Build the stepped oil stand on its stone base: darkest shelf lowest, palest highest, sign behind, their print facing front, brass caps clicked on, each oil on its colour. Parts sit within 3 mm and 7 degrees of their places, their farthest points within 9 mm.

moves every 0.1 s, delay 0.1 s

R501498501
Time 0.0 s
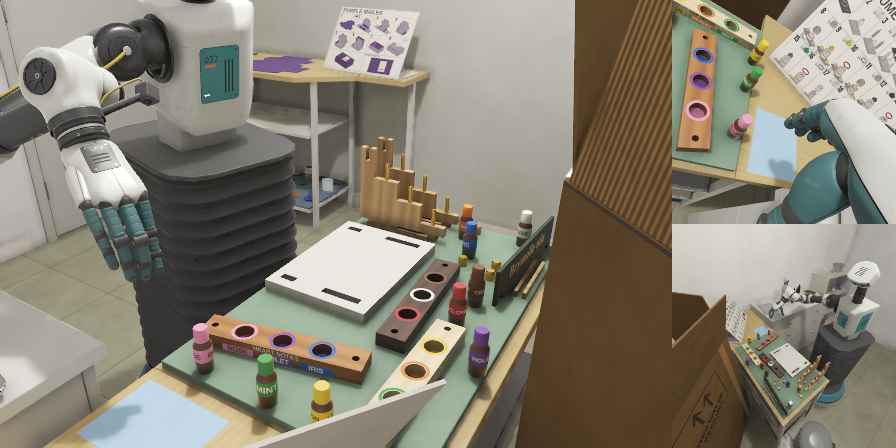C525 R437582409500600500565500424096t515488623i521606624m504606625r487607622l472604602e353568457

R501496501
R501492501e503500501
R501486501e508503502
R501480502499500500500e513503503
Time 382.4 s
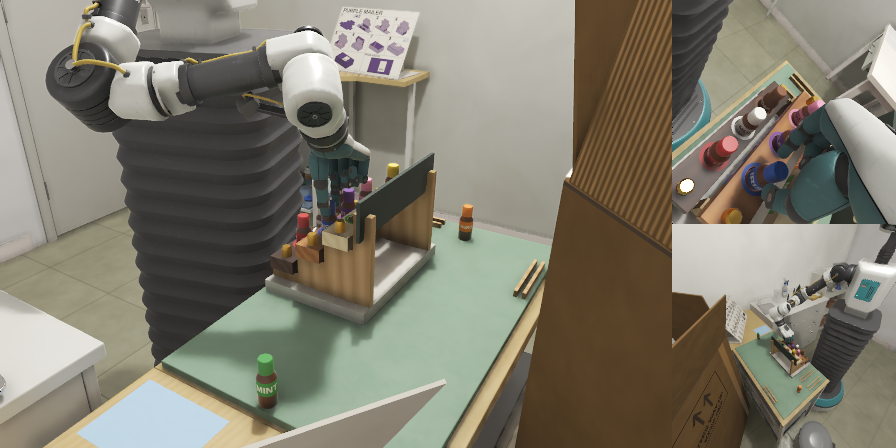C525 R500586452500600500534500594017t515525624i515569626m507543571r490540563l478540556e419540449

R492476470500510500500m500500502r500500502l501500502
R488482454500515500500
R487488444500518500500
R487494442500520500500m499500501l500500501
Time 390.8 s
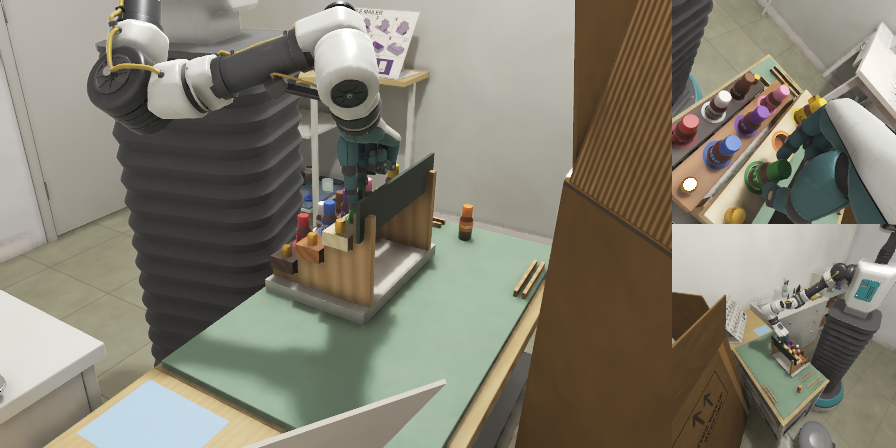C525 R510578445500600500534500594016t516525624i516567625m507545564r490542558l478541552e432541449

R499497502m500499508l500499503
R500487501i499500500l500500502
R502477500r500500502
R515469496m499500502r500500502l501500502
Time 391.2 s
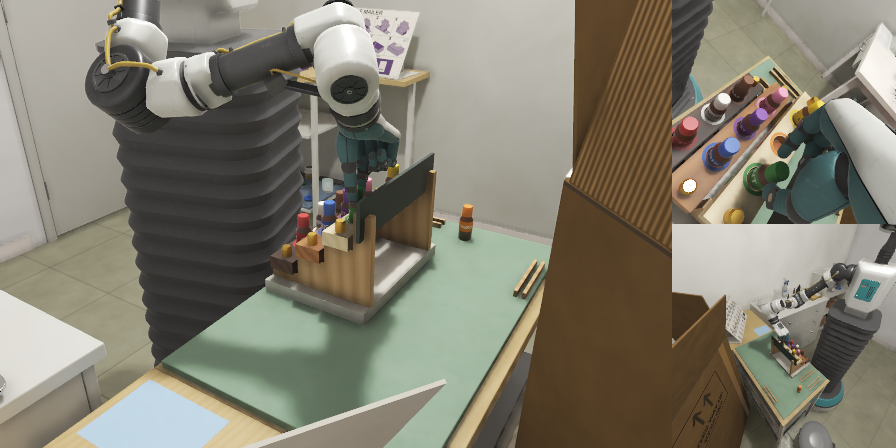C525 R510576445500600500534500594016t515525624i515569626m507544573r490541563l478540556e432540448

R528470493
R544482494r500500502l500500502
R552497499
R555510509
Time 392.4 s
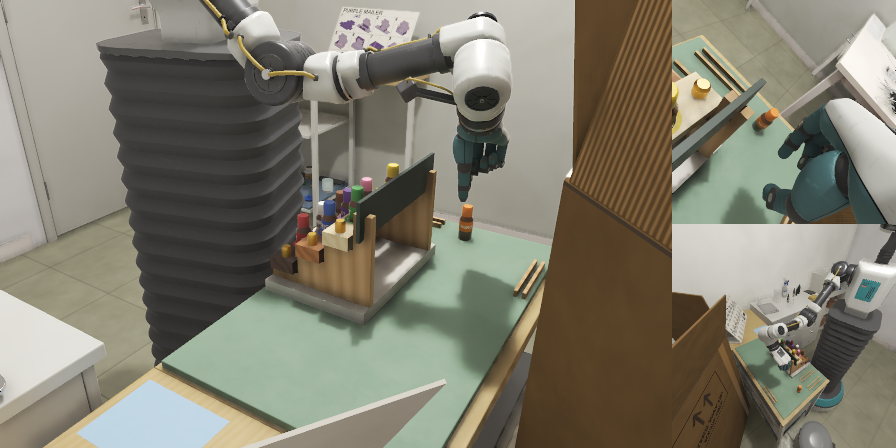C525 R555585463499600500534500594016t515525624i515569626m506543574r490541566l478540559e482540477

R518523549
R514522549
R510521548
R506516539
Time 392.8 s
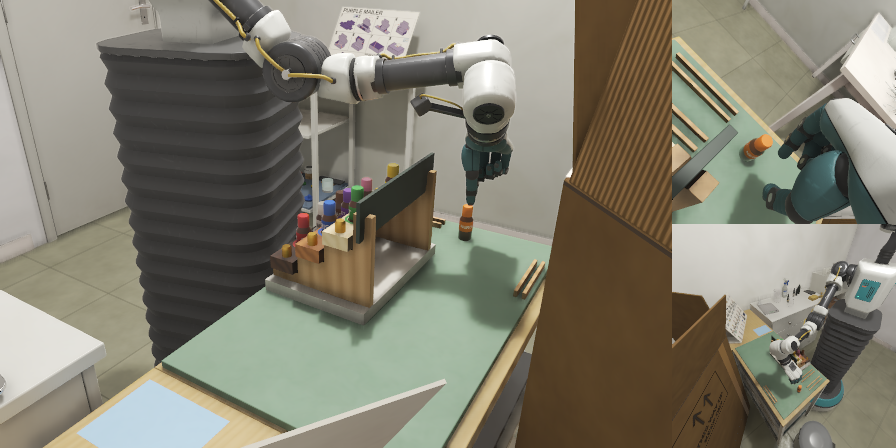C525 R563594482500600500534500594016t515525624i515569626m506543574r490541566l478540559e487541490

R503511529
R501505516
hold
hold
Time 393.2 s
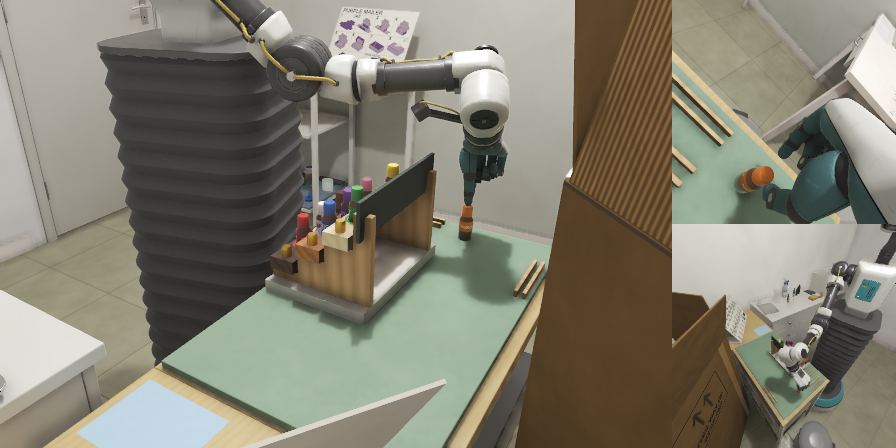C525 R564599492500600500534500594016t515525624i515569626m506543574r490541566l478540559e487542497

hold
hold
hold
R499499501
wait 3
R499505501
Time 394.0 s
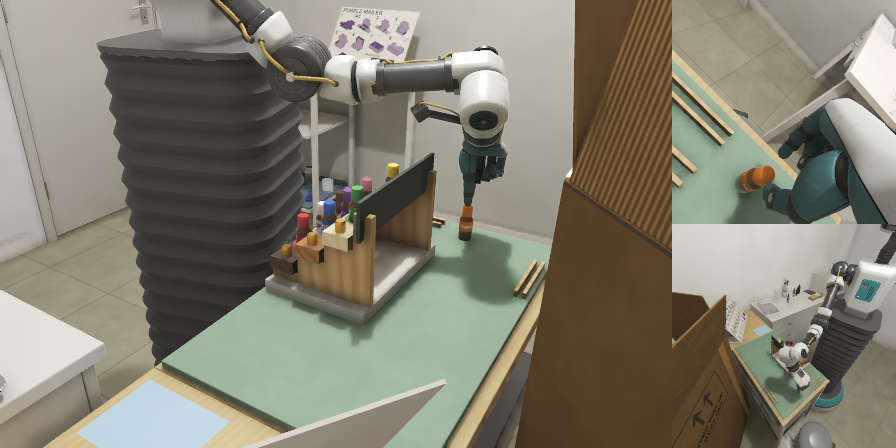C525 R564599491500600500534500594016t515525624i515569626m506543574r490541566l478540559e487542497

R498511501
R498515501
R499514501t500504500i500494500
R500510501
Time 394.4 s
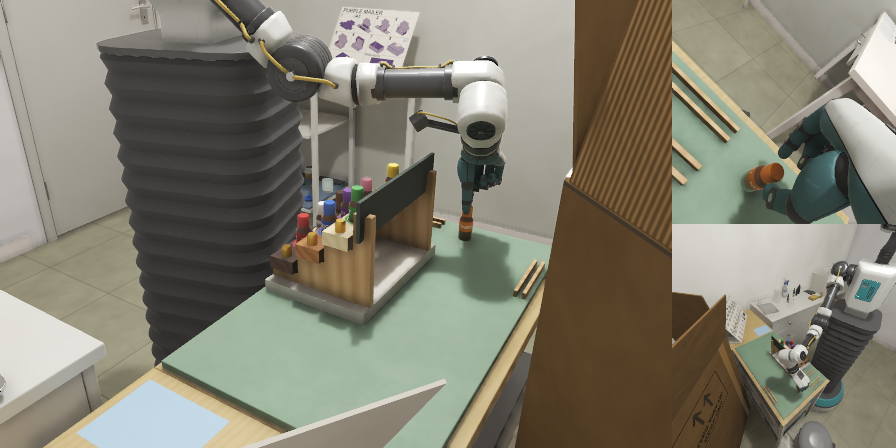C525 R564604491500600500534500594016t515525624i515569626m506543574r490541566l478540559e487542497

R499506501t500504500i500494500
Rt500504500i501494500
R499500501i501494500
Rt500503500i501494500
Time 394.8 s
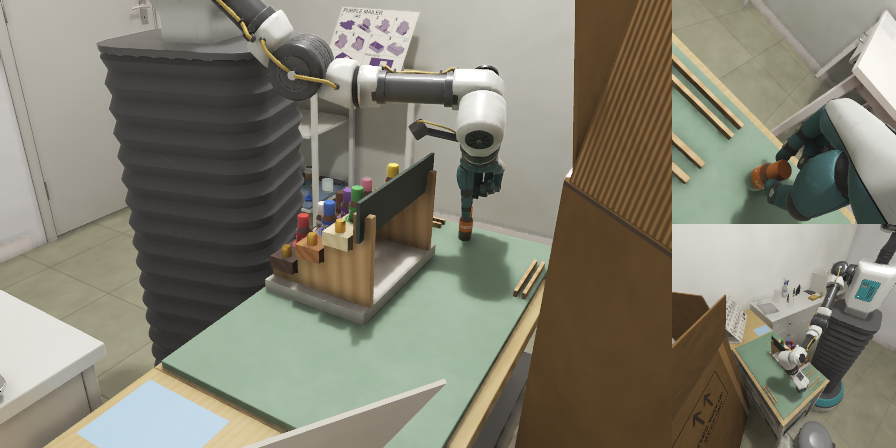C525 R564607491500600500534500594008t515530624i515562626m506543574r490541566l478540559e488542497

Ri500496498
Rt501507498i501492497m500500498r500500498l501500498
Rt501512496i501489495m500500497r500500497
Rl501500497
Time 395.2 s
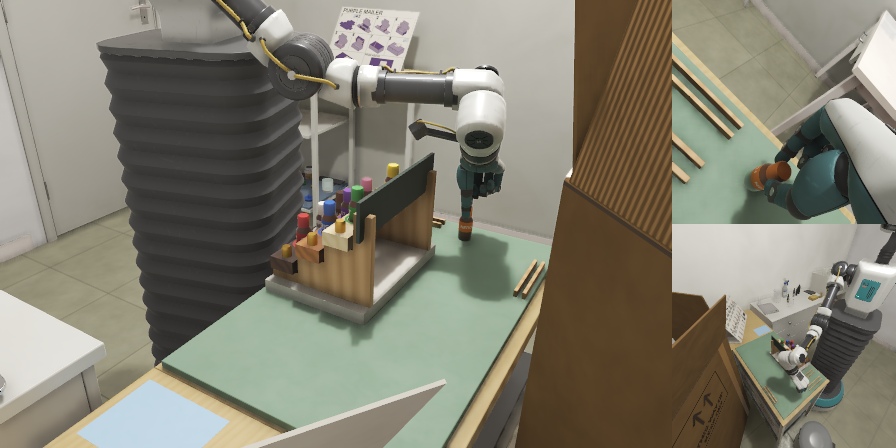C525 R564607491500600500534500594007t515530624i516560625m506544573r490541565l479540558e488542497

R499493498t501512497i502489497m500500497r500500497
R498484493m500500497r500500497l500500498
R496476480m500500497l500500498
R491473465m500500497r499500497l500500498
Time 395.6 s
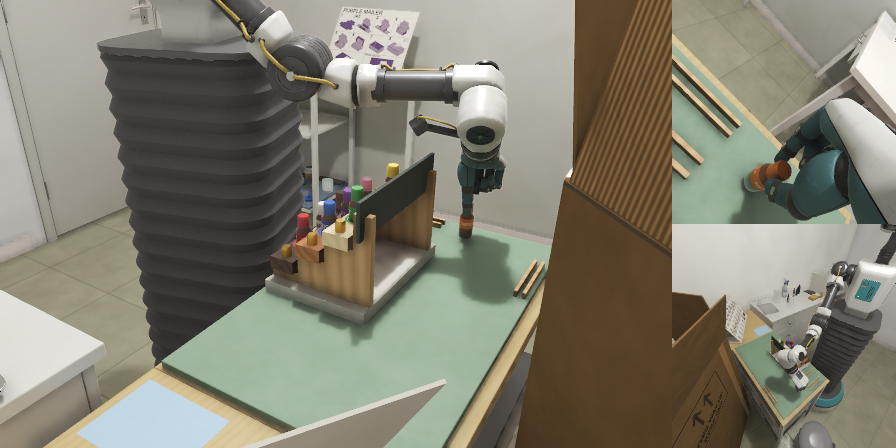C525 R563603489500600500534500594006t515531624i516560626m506544570r491540562l479540556e487542496

R486471454
R482470450m500500497r500500497l500501498
R479470450
R477470452t502511497m500500497r500501498l500501498
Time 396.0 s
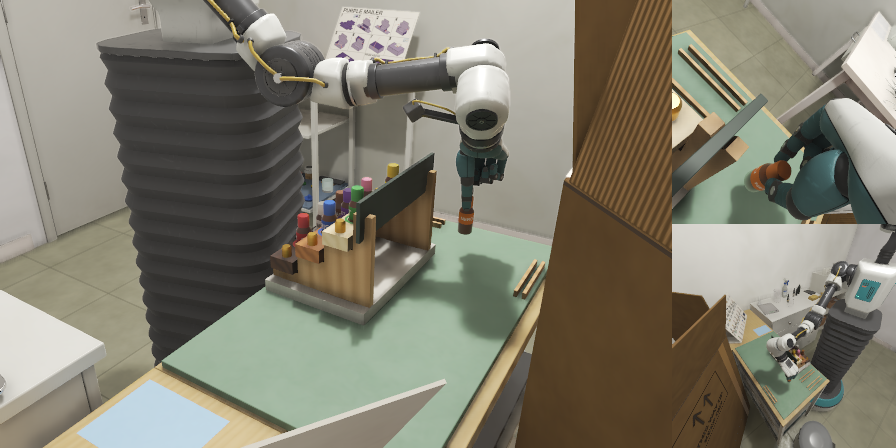C525 R558593472500600500534500594006t515531624i516560626m506544567r490540559l478540553e484542486

R474468454
R472467456m500500497r500501499l500501498
R469466458
R467465460m500501498r500501499
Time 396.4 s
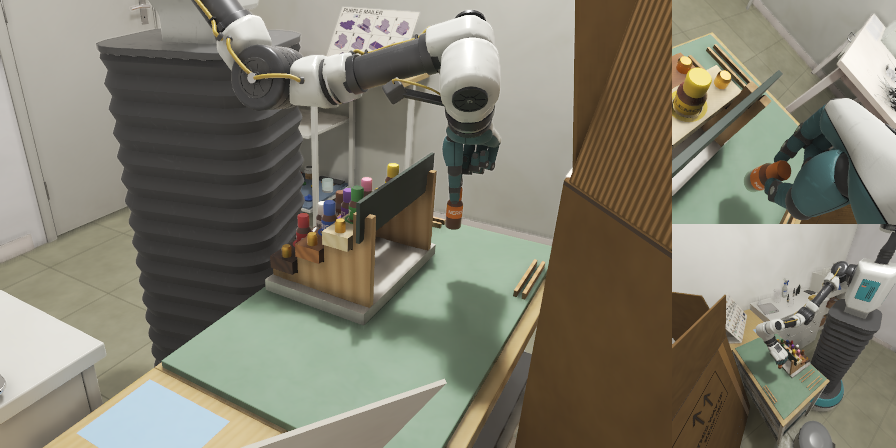C525 R548581453500600500534500594006t515531624i516560626m506544564r490541557l478541551e477541472

R465463464
R464461469
R462459475t502512497r499501499
R460457482
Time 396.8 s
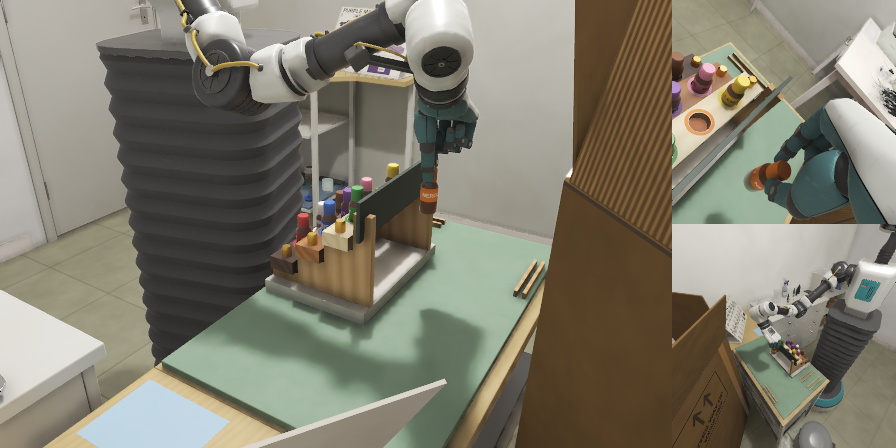C525 R534567439500600500534500594007t515531624i516560626m506545562r490542556l478542551e466539458

R459458497
R463460516
R472476535
R484499548
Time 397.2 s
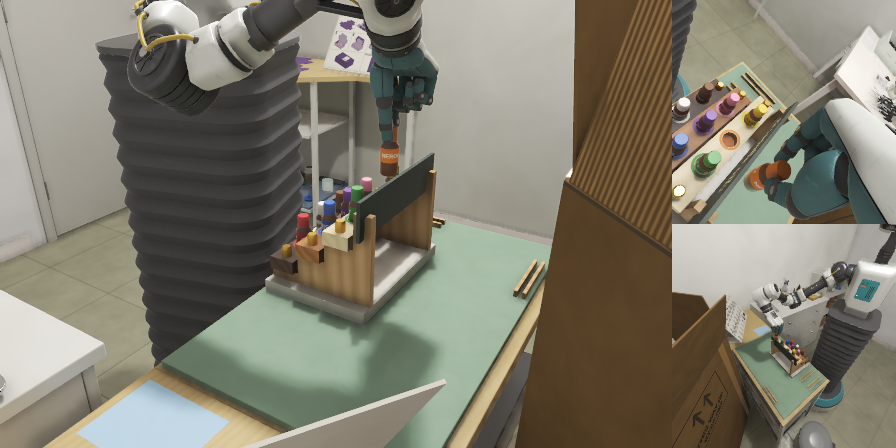C525 R519551440500600499533501594006t515531624i516560626m506545562r490543556l478542551e449533444

R495523547
R502540536
R504544522
R503539511
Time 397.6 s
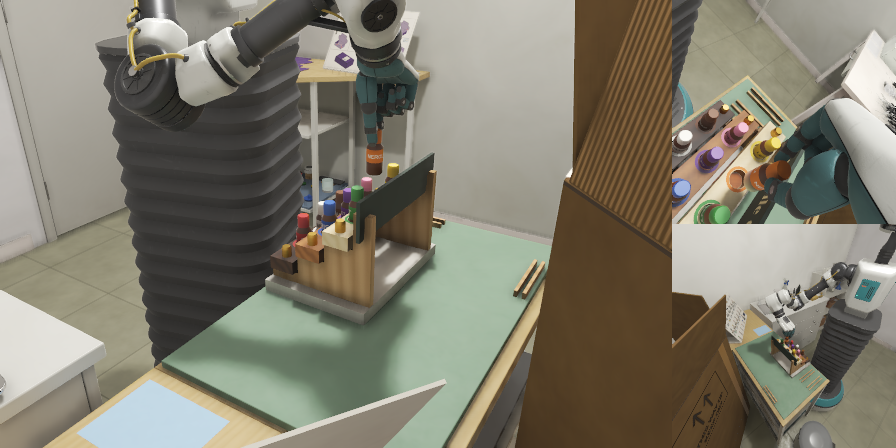C525 R517561455500600500534500594006t515531624i516560626m506545562r490543556l478542551e442540449

R501525504
R500511502
hold
hold
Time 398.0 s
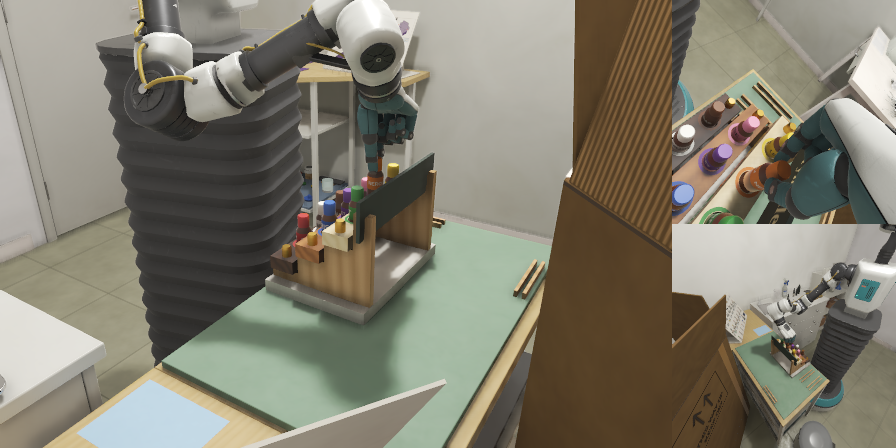C525 R517571457500600500534500594006t515531624i516560626m506545562r490543556l478542551e442547456

R500498501
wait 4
R501498501
hold
hold
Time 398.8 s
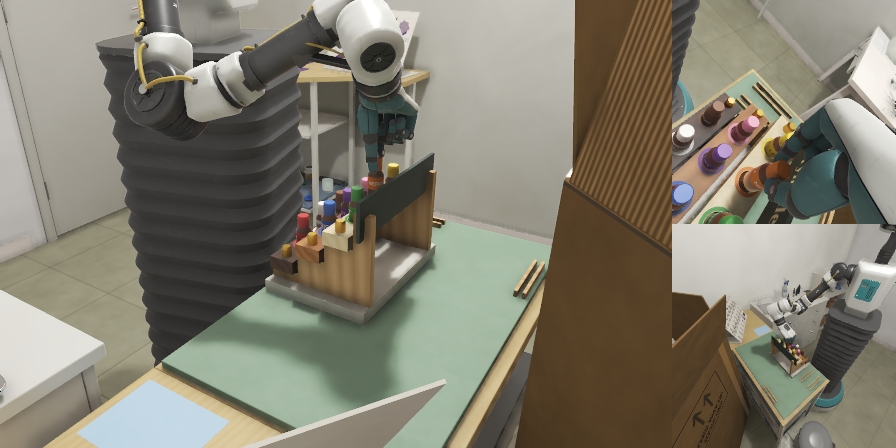C525 R518571457500600500534500594006t515531624i516560626m506545562r490543556l478542551e442547456

hold
R500503501
R500507502
R499509502
R500508502
